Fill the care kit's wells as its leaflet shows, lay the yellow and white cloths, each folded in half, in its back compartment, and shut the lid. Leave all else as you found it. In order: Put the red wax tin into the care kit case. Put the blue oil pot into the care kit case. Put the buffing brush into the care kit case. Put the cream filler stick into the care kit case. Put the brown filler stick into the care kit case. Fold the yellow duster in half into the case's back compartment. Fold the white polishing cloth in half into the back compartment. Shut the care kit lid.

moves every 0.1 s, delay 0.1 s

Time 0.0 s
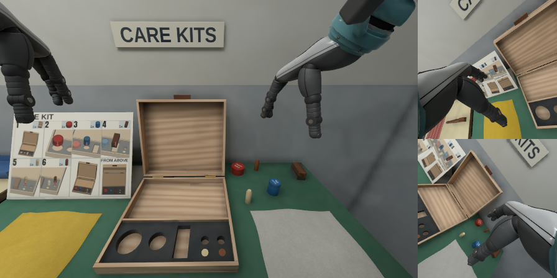C526 R536525318500600500464500593096t515488623i521606624m504606625e606516289 L432515310500600500536500407096t515512623i521394624m504394625e399501237 E479526

hold
E510508
E534527
E561548
E576561
E570556
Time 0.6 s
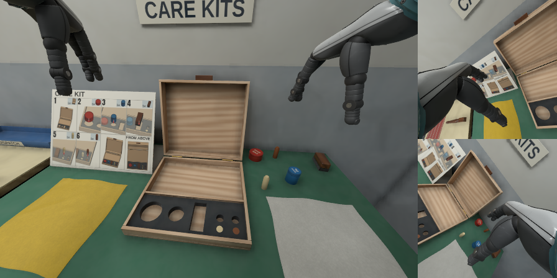C533 R551522312500600500480500598096t515488623i521606624m504606625e615513271 L447512320500600500520500402096t515512623i521394624m504394625e402497254 E488533

E545536
hold
hold
hold
hold
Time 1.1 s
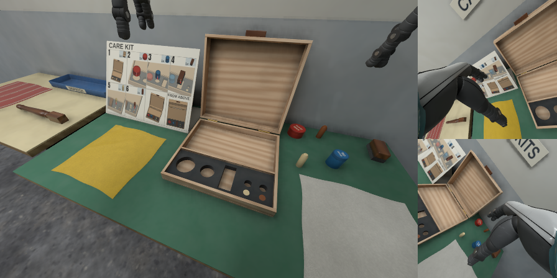C543 R567518301500600500500500600096t515488623i521606624m504606625e622509248 L467508329500600500500500400096t515512623i521394624m504394625e410493274 E500543

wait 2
R500499500 L500499500
R500495499e499500505 L500495499e501502504
R500488498e498497508 L500488498e503500506
R500482498501500500500e497492508 L500481498501500500500e505495506
R500477498e496487506 L500476498e507490504
R500472499e494483506 L500472498e510487502
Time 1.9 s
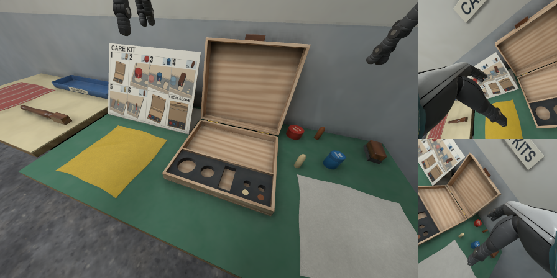C543 R567517302500600501500499600096t515488623i521606624m504606625e621512252 L467507331500600500500500400096t515512623i521394624m504394625e411497278 E500543

R500475500e494483505 L500475500e509487501
R500479500e496484502 L500479501e507486499
R500481500e497484501 L500481500e506486498
R500482500e497485500 L500482500e505487499
R500481501e497483499 L500482500e505486498
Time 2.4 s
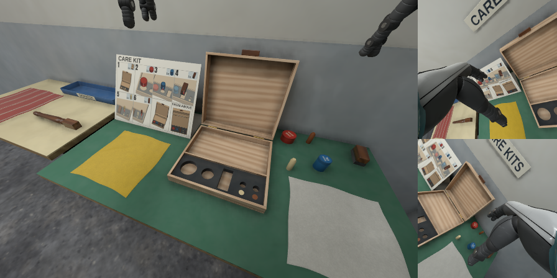C543 R567516307500600501500499600096t515488623i521606624m504606625e618513260 L467505336500600501500501400096t515512623i521394624m504394625e415500283 E500543

R500482500e497484499 L500482500e505486498
R500483500e497485500 L500482501e506487499
R500480501e496483501 L501480501e507485499
R500479501e496482500 L500480501e507485498
R500482501e497484500 L500483501e507487499
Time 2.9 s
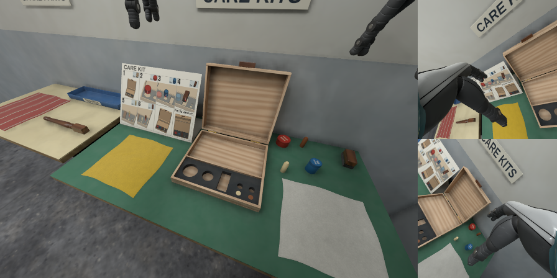C543 R567516312500600501500499600096t515488623i521606624m504606625e617515265 L467506341500600501500501400096t515512623i521394624m504394625e419503288 E500543

R500485502e497486501 L500485502e507490500
R500488502499500500500e498488500 L500488502499500500500e506492501
R500494501e499494501 L500495502e504499502
R500499501e499500502 Le504503503
hold
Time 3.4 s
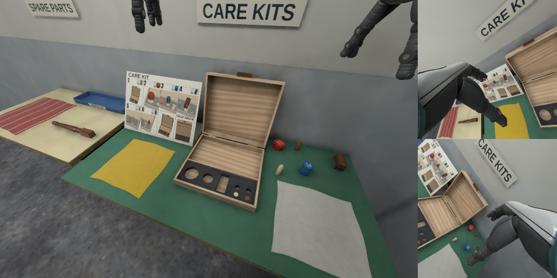C543 R567519318500600500500500600096t515488623i521606624m504606625e615520270 L467509347500600500500500400096t515512623i521394624m504394625e422510293 E500543

hold
hold
hold
B498496506
B495485521
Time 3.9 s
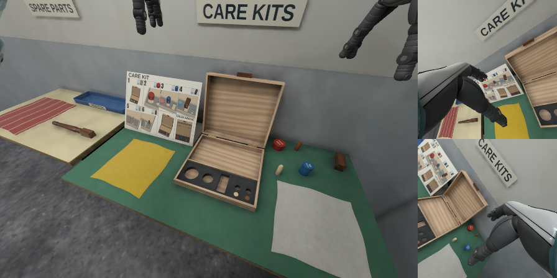C543 R567519318500600500500500600096t515488623i521606624m504606625e615520270 L467509347500600500500500400096t515512623i521394624m504394625e423510293 E500543

B492472538
B490464548
B489465547
B491474536
B496488518
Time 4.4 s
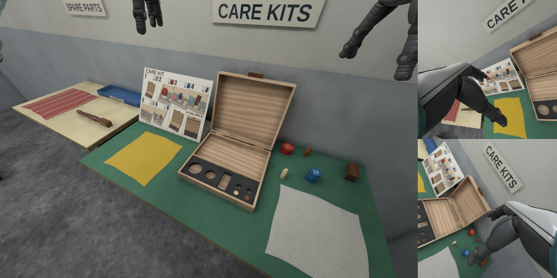C543 R567519318500600500500500600096t515488623i521606624m504606625e615520270 L467509347500600500500500400096t515512623i521394624m504394625e422510293 E500543

hold
hold
hold
hold
hold
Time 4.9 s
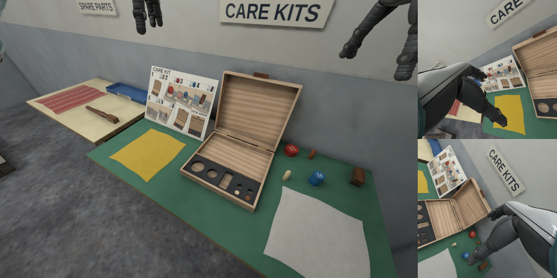C543 R567519318500600500500500600096t515488623i521606624m504606625e615520270 L467509347500600500500500400096t515512623i521394624m504394625e423510293 E500543

hold
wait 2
Li501500500m501500500
Li502500500
Lm502500500
Li502500500
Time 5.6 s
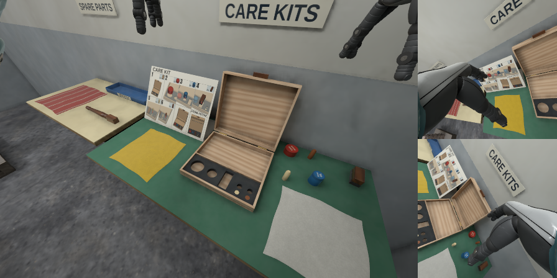C543 R567519318500600500500500600096t515488623i521606624m504606625e615520270 L467509347500600500500500400096t515512623i522395624m505394625e423510293 E500543

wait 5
Ri501500500m501500500
Ri502500500
Rm502500500
hold
hold
Ri501500500
hold
hold
R499500500500500501500
R498501501500500503500
R495503502500500506500
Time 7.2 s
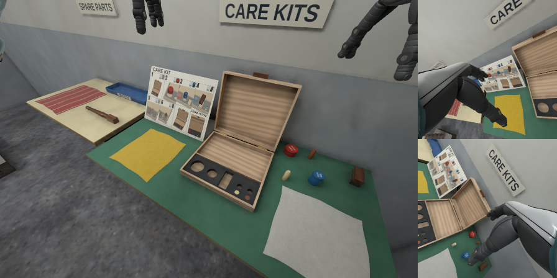C543 R567519318500600500500500600096t515488623i524605624m506606625e615520270 L467509347500600500500500400096t515512623i524395624m506394625e423510293 E500543

R492504502500500509500
R490504502499501513500
R487504502499501517500
R484503502498502521500
R483502502497503524500e506518498 Le500500500
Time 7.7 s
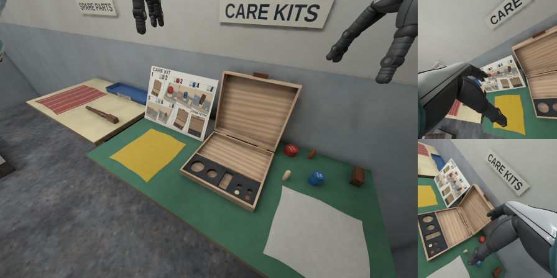C543 R562521319480598499501501600096t515488623i524605624m506606625e617524269 L467509347500600500500500400096t515512623i524395624m506394625e423510293 E500543

R482500501496503527500e506520497
R482496500494504531500e508522494
R483491498492505534500
R486487497490506536500
R489481497488507539500e510521486
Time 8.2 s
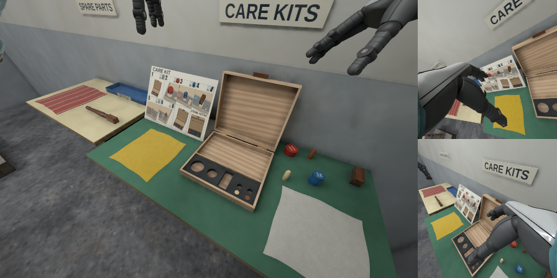C543 R550518319433574494505512599096t515488623i524605624m506606625e621534266 L467509347500600500500500400096t515512623i524395624m506394625e423510293 E500543

R494476497486507541500e510522484
R500472497483507543500e509520483
R507467497481507545500e510518479
R514465498479507546500e509515478
R521463500477506546500e509511476
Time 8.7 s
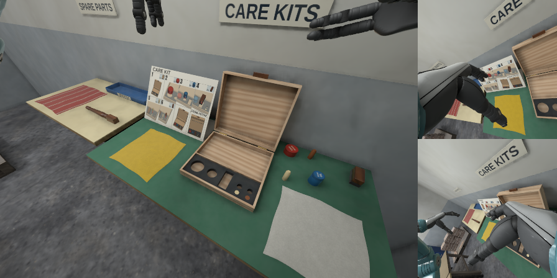C543 R547502317400503495497541591096t515488623i524605624m506606625e626545257 L467509347500600500500500400096t515512623i524395624m506394625e423510293 E500543

R528463501476504547500e509508474
R534464502476503548500e508506474
R538466504475501550500
R536469505473496553500
R529474506471488556500
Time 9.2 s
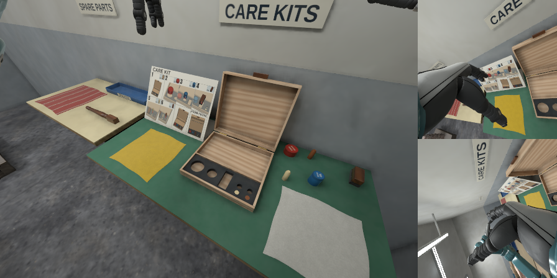C543 R564480319435427519455558568096t515488623i524605624m506606625e631549244 L467509347500600500500500400096t515512623i524395624m506394625e423510293 E500543

R520484509469482557500
R513498516468480556500
R508513522466480553500
R504526525464481550500e498503507
R499538527461484547500e497504510
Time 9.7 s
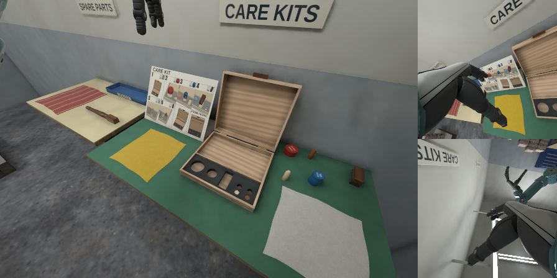C543 R577475327510422562403506522096t515488623i524605624m506606625e631549242 L467509347500600500500500400096t515512623i524395624m506394625e423510293 E500543

R493551526459486544500e498503508
R488560521458489541500e498501507
R486568514457492537500e498501505
R485574506456495534500e499501503
R485578497455499531500e499499502
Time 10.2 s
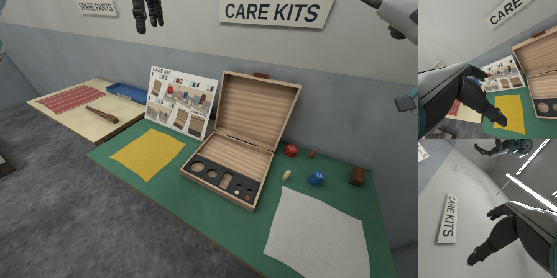C543 R575501340525495597417447519096t515488623i524605624m506606625e630551246 L467509347500600500500500400096t515512623i524395624m506394625e423510293 E500543

R486577488456503527500e499499502
R488572479458505523500
R490566472461507518500
R491558468464508514500
R493550467467508511500
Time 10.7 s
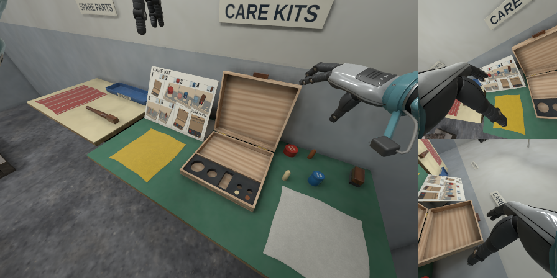C543 R566549331508579561453449572096t515488623i524605624m506606625e630551247 L467509347500600500500500400096t515512623i524395624m506394625e423510293 E500543

R495542467471508508500
R497534468475507505500
R498527471479506503500
R499521476483505502500
R499515481487504501500
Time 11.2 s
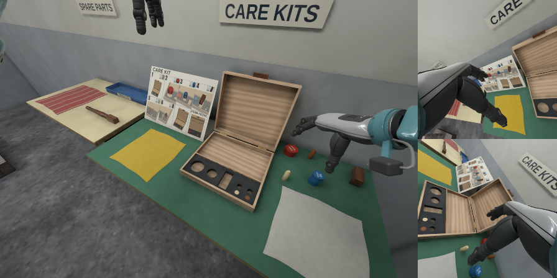C543 R563570314501598518469483594096t515488623i524605624m506606625e629552247 L467509347500600500500500400096t515512623i524395624m506394625e423510293 E500543

R500509487491503500500
R500505493495502500500
hold
hold
Ri500498501 L499501500i500502501
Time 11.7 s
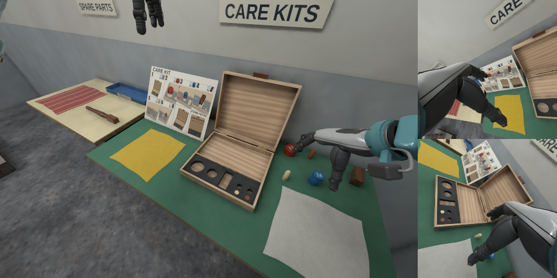C543 R563576305500600500475500597096t515488623i524605624m506606625e629552247 L467509347500600500500500400096t515512623i524395624m506394625e423510293 E500543

R503502504t500505501i500491501m500494500 L495507497t500495501i500509501m500506500e491504500
R506505509t500511501i500485501m500488500 L490516493t500489501i500514501m500512500e477508497
R509509516t500511501m500488500 L484527489t500489501i500512500m500512500e464510493
R512512522t500512500i500496499m500488500 L478535486t500487500i500510499m500512500e454512487
R515514527t500505500i500497500m500495500 L474541483t500489500i500504500m500511500e451512482
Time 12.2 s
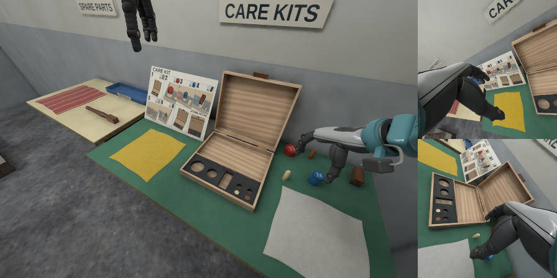C543 R566579310500600500475500597079t515498624i524591626m506595625e629553247 L462518343500600500500500400080t515502624i524409625m506405625e414513292 E500543

R517517530t500505500m500495500 L472544482t500495500i500505500m500505500e453519481
R518518532t500507501i500494501m500497500 L472545481t500496500m500505500e458526482
R519518532t500502500i500499500m500498500e498507504 L473545482t500494500i500505500m500502500e462528481
R519518532t500505500i500498500m500498500e495509508 L473544482t500498500i500501500
R519517532t500498500i500502500m501500500 L472543481t500494500i500503500m500503500
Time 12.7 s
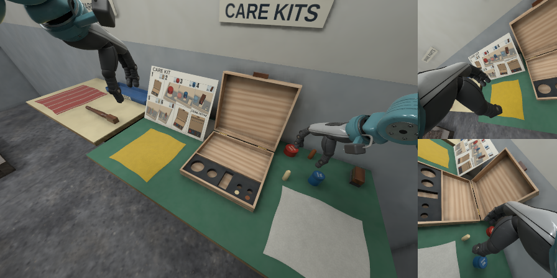C543 R576588327500600500475500597067t515506625i524587626m506589625e628557249 L447541333500600500500500400061t515491624i524416625m506414625e390524282 E500543

R518518532t500498500i500501500 L472544481t500501500i500499500m501500500
R518517533m500501500 L472544482
R519518532 L473544482m500499500
R519518532501499500500 L472544482
R518517532 L472544482
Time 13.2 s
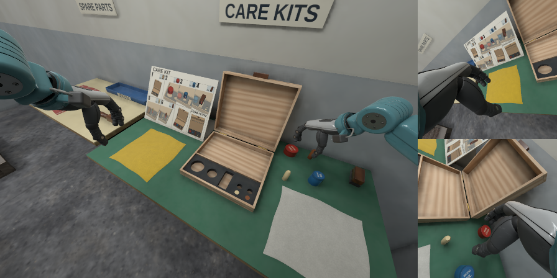C543 R586598344500600499475500597069t515505625i524588626m506589625e623564256 L432565323500600500500500400061t515491624i524415625m507415625e373538265 E500543

R517517531 L472545482
R515516527 L472545482
R513514522 L473544482
R510514517 L474541482
R507515513 L476537484
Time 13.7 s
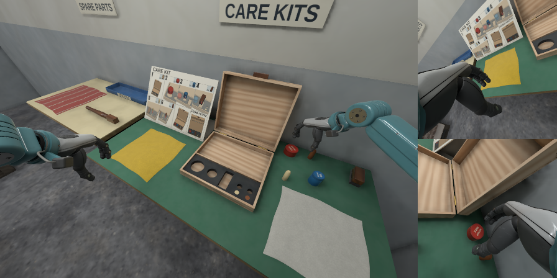C543 R594606359499600500474500596069t515505625i524588626m506589625e616568266 L417590314500600500500500400061t515491624i524415625m506415625e363543241 E500543

R504514507 L482529488
R502511503 L488519492
R501507500 L494509496
hold
hold
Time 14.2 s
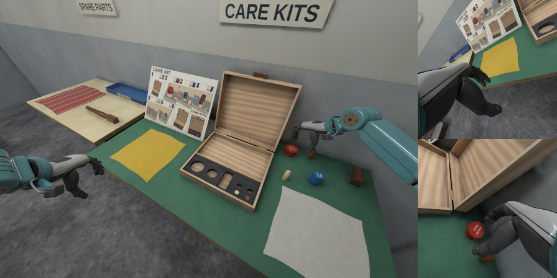C543 R596612362500600500474500597069t515505625i524588626m506589625e613570268 L410601309500600500500500400061t515491624i524415625m506415625e362541230 E500543

hold
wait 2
R499505504
R497510509
R495516514
R496519516
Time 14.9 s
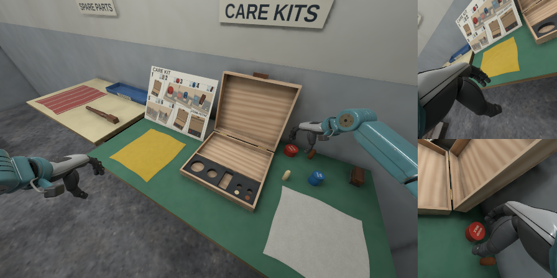C543 R595615364500600500474500597069t515505625i524588626m506589625e611571269 L410601309500600500500500400061t515491624i524415625m506415625e362541230 E500543

R497521512
R498520506
R500517502
R500513500
R500507500
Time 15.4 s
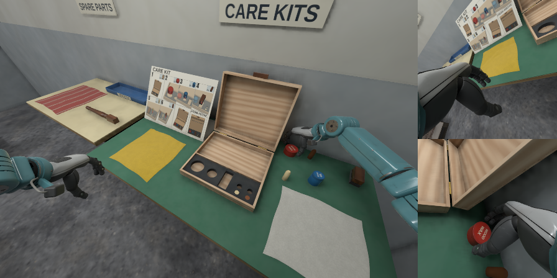C543 R594625368500600500474500597069t515505625i524588626m506589625e605574274 L410601309500600500500500400061t515491624i524415625m506415625e362541230 E500543

hold
R500500500
hold
Rt500502500i500498500m500497500
Rt500504500i500496500m500495500
hold
Rt500504500i500496500m500495500
Rt500504500i500496500m500495500
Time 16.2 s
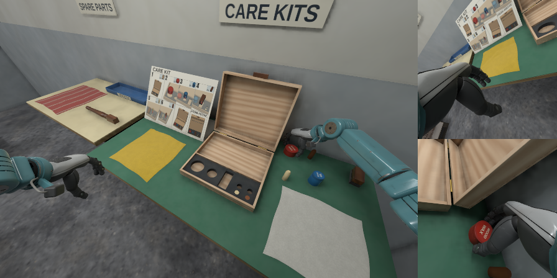C543 R594626368500600500474500597062t515508625i524585626m506585625e605575274 L410601309500600500500500400061t515491624i524415625m506415625e362541230 E500543

Ri500496500m500495500
Rt500504500i500495500m500495500
Rt500504500i500495500m500495500
Rt500504500i500495500m500495500
Rt500500499i500499500m500499500
Rt500510499i499496499m500496499
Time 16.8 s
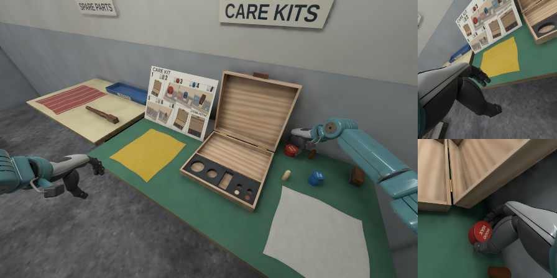C543 R594626368500600500474500597052t515511625i524578626m506578626e605575274 L410601309500600500500500400061t515491624i524415625m506415625e362541230 E500543

Rt501519498i499492499m500493498
R500499500t501525496i499489498m500489497
R500491500
R501480499t501525496i499486498m500487497
R502468490
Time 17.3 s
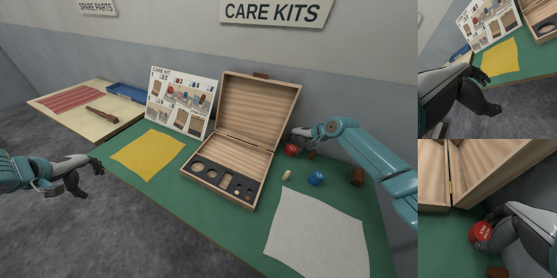C543 R594624368500600500474500597049t515514624i524578625m506577625e605574274 L410601309500600500500500400061t515491624i524415625m506415625e362541230 E500543

R502461480500501500500
R495467467500504500500t502525495e529489473
R484478457499507500500e529491467
R473490455499508500500
R464497459499509501500 L500500500
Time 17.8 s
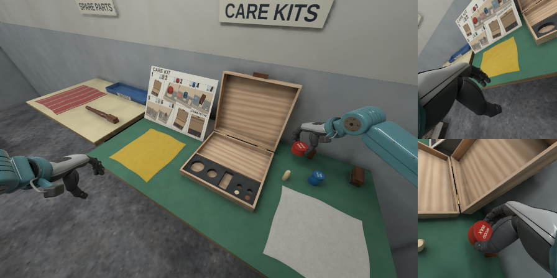C543 R591608355501600501479500598048t515514625i524577625m506576625e617569263 L410600309500600500500500400061t515491624i524415625m506415625e362541230 E500543

R455501470499511501500
R448501481500512500500
R444500491500512500500
R444499498500512501500
R443500501499512501500
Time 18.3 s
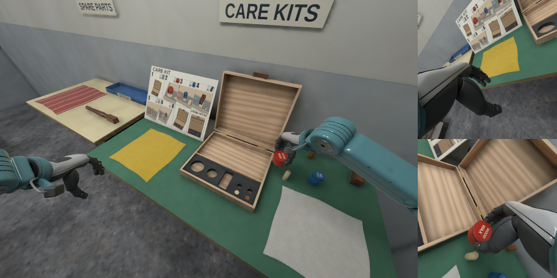C543 R564608341500600501502499600048t515514624i524578626m506576625e614575262 L410600309500600500500500400061t515491624i524415625m506415625e362541230 E500543

R443500502499511500500
R443500503500510500500
R443500503500510500500t503525495e450507529
R443500503500510500500
R444500503500510500500
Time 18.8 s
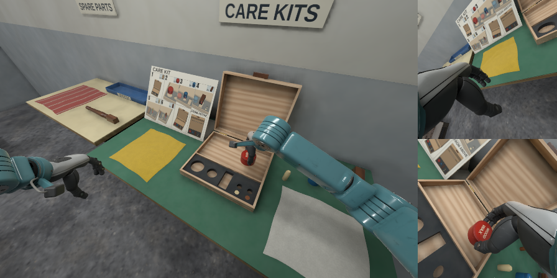C543 R533608343500600500522500598048t515514624i524578626m506576625e590583280 L410601309500600500500500400061t515491624i524415625m506415625e362541230 E500543

R444500502500510500500e444498519
R444499502500510500500e447488519
R444499503501510500500e445485516
R445500503501510500500e443486510
R453502502500510500500e450484506
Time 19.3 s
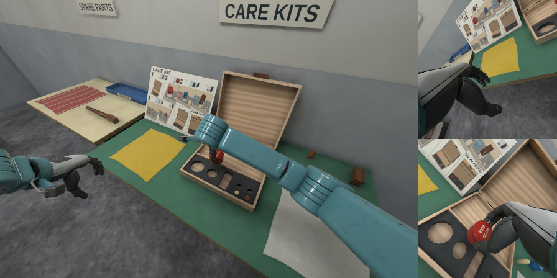C543 R506608344500600500539500592048t516514624i524578626m506576625e560580290 L410601309500600500500500400061t515491624i524415625m506415625e362541230 E500543

R462505501500509500500e462481505
R473512501e475486502
R482519501e485493500
R491521501500500501500e494497500
R497518500e500498501
